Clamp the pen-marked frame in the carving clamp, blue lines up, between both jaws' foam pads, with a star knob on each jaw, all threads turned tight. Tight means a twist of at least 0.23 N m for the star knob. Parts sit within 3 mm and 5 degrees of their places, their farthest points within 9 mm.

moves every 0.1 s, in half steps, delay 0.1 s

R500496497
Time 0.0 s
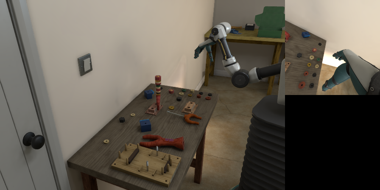C526 R596620626500600500427500569096t515488623i521606624m504606625r487607622l472604602e638634570

hold
Ri501500500r500489501l500498501
Ri502500500m501500500r500458494l502476507
Rm502500500r502436467l506446496
Rm502500500r503448447l507438468
Ri501500500r502475456l504461454
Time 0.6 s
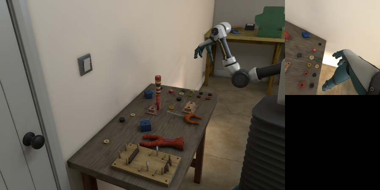C526 R596620626500600500427500569096t515488623i523605624m505606625r488551604l476564606e638634570

Rl502488462
hold
Rr500501495l501501494
Rr500500498l500500498 B500500502
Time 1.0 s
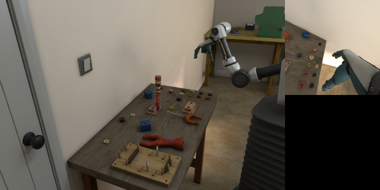C526 R596620626500600500427500569096t515488623i524605624m506606625r490539571l479539561e638634570

Rr500500498 B501500507
Rr500500498 B502500515
Rr500500498 B503500523
Rr500501499 B504500530
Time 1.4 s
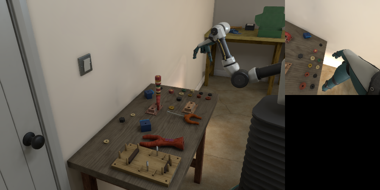C526 R591620624500600500425500566096t515488623i524605624m506606625r490539567l478539560e634634569

Rr500501499 B505501537
B506501544
B507501550
B507500556
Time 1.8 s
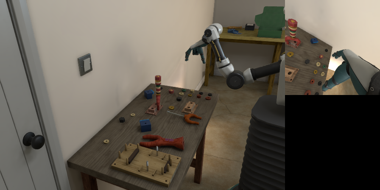C526 R575620613500600500418500557096t515488623i524605624m506606625r490540566l478539560e624634564

B508501561
B509501566
B510501571
B510501575
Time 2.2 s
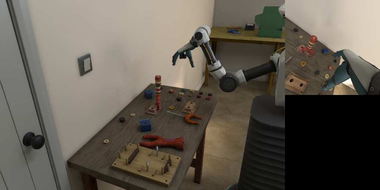C526 R552620594500600500408500540096t515488623i524605624m506606625r490540566l478539560e609634554

B510501578
B510501580
B511501581
B511502583
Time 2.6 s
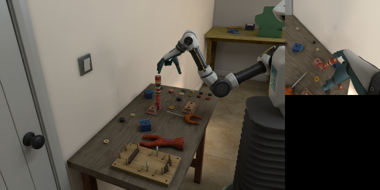C526 R530620563500600500402500517096t515488623i524605624m506606625r490540566l478539560e594634538

B511502584
B511501584
B511501582
B511501581
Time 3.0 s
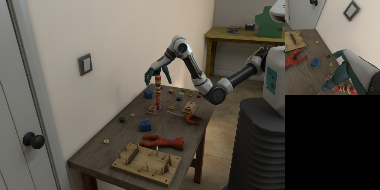C526 R514620526500600500400500492096t515488623i524605624m506606625r490540566l478539560e583634517

B510501578
B510501576
B510502572
B509501568
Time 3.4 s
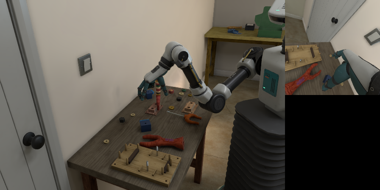C526 R509620489500600500405500469096t515488623i524605624m506606625r490540566l478539560e578634497

B508501563
B507501558
B507501552
B506500545
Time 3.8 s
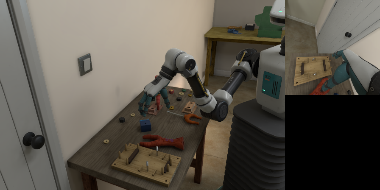C526 R511620459500600500412500452096t515488623i524605624m506606625r490540566l478539560e577634481

B505500538
B504500532
B503500526
B503500518
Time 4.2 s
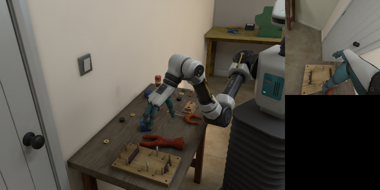C526 R514620442500600500418500442096t515488623i524605624m506606625r490540566l478539560e578634472

B502501510
hold
hold
hold
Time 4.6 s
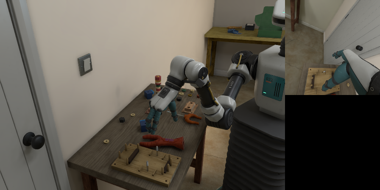C526 R516620438500600500420500440096t515488623i524605624m506606625r490540566l478539560e578634470

hold
hold
hold
hold
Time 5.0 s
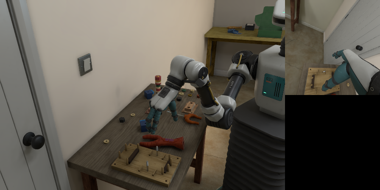C526 R516620438500600500420500440096t515488623i524605624m506606625r490540566l478539560e578634470

R495496513500498500500t500503501i500496501m500496500
R487498524498496501500t500512501i500492501m500488500
R489498523m500488500
R497498510t500506500i500495500m500495500
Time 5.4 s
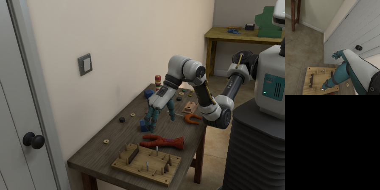C526 R513620442500600499421500439085t515498625i524598625m506596625r490540566l478539560e575635473

Rt500503500i500495500m500496500
Rt500503500i500498500m500498500
Rt500510501i500497501m500494500r500500498l501500498
Rt500504500i500499500m500499500r501500500l501500500
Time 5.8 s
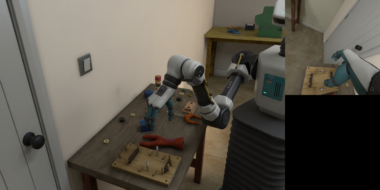C526 R513621442500600499421500439076t515502624i524594626m506592625r490540566l479539559e575635473

Rt500499500i500498500r500500501
Rr500500501l500500501
hold
R504494499t500498500
R506494498
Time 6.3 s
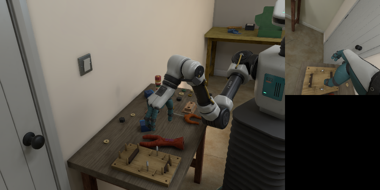C526 R513621442500600499421500439076t515502625i523592626m506592625r490540566l479539560e575635473

hold
hold
hold
R497508510498496501500
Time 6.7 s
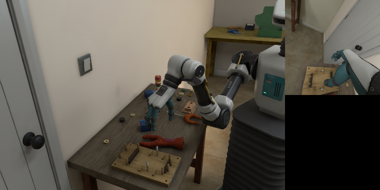C526 R514620442500600499421500439077t515501625i523592626m506592625r490540566l479539560e575635473

R491520519498492501500
R484534533497488502500
R478540545495484503500
R473546561494478502500
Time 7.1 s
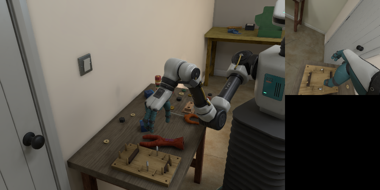C526 R510627448499600497426497433077t515501625i524592626m506592625r490540566l479539560e572642482

R470544575493472500500
R475538589496470501500
R486530594497468500500
R502532592499466498500
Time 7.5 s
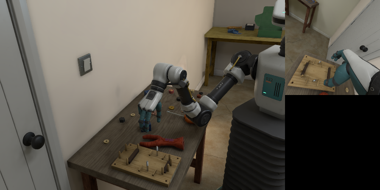C526 R505636465499600494442494419077t515501625i524592626m506592625r490540566l479539560e561651511

R516538587500466497500
R530548580502468499500
R537558569500472500500
R542566559499474498500
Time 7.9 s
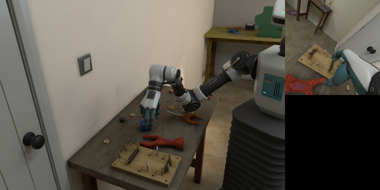C526 R510646482501600495462496408077t515501625i524592626m506592625r490540566l479539560e561651549

R542568549499478498500
R537562538497482500500
R531552527497486500500
R523540518497490500500
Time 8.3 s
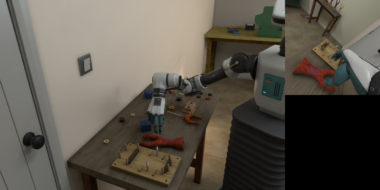C526 R517660491502600494475495403077t515501625i524592626m506592625r490540566l479539560e568643574

R517526510498494501500
R508512504
hold
R502498499
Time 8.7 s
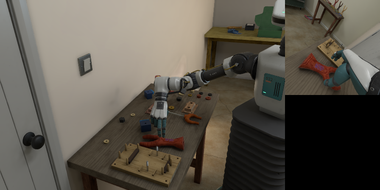C526 R519664492502600493478494403077t515501625i524592626m506592625r490540566l479539560e570640579

hold
hold
R505518494499498498500t500504500i500496500m500495500
R507540490
R507558490t500504500i500496500m500495500
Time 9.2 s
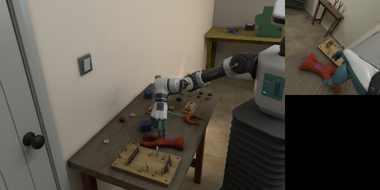C526 R520668492503600493479493403071t515503625i523589626m506589625r490540566l479539560e572644577

R504560495t500504500i500496500m500495500
R503548498t500504500i500496500m500495500
R502532499t500504500i500496500m500495500
R502514499t500504500i500496500m500495500
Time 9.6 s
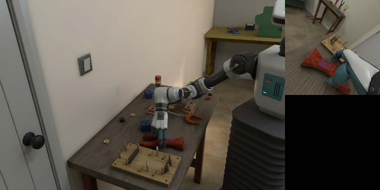C526 R520679491503600493479494403062t515507625i523585626m506583625r490540566l479539560e577652573

Rt500504500i500496500m500495500
Rt500504500i500496500m500495500
Rt500504500i500495500m500495500
Rt500504500i500495500m500495500
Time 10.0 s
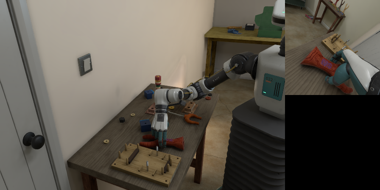C526 R520680491503600493479494403052t515512625i523580626m506578625r490540566l479539560e577653572

Rt500504500i500495500m501500500
Rt500504500i500495500
Rt500504500i500494500m500502500
Rt500499500i500494500
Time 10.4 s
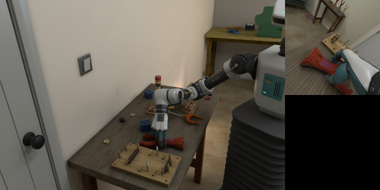C526 R520680491503600493479494403045t515516625i523573626m507577626r490540566l479539560e577653572

Ri500494500
Rt500509499i500496499m500496499
Rt502528494i499490497m500488497r500500497l500500498
Rt504543486i498483495m500481494l501500497
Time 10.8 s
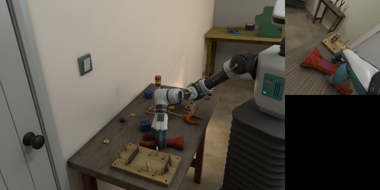C526 R520680491503600493479494403041t515517624i524571625m506575625r490540566l479539559e577653572

Rt505543484i498479493m499480493r500500497
Rt504543483i497476492m499478492r500500497l501501497
Rr500500497
Rr500500497l500500498
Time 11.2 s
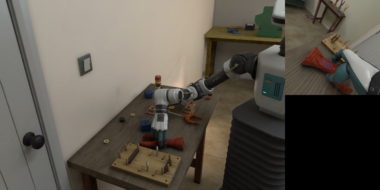C526 R520680491503600493479494402038t515520624i523571625m506575625r490540561l479540555e577653572

Rr500500497l500500498
hold
R503492500r500501497l500501498
R502478499e500484500
R502460499e504470495
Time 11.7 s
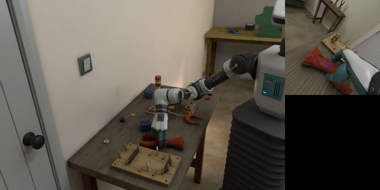C526 R520679491503600493479494403038t515520624i523571625m506575625r490541558l479540553e577652572

R502444499t505542483r499501499l500501499e504458492
R504440499e502454496
R503444500e502456496
R502450499r500501499l500501499e504460495
